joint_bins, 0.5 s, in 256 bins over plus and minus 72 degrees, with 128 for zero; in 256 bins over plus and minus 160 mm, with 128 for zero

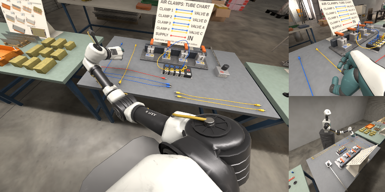R joints 55 -10 58 -62 -81 116, 704 -280 114, 66 -24 -71, -22 -97 12, 13, tips 17 27 106, 17 67 107, 6 43 74, -10 40 66, -21 39 60. Torso joints 266. Base. Camera 99 -49 504, 44 -38 -81, -59 -80 6

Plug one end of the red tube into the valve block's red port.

128 128 129 128 128 128 34 128 128 128 128 128 128 128 128 128 128 128 128 128 128 128 128 121 126 131
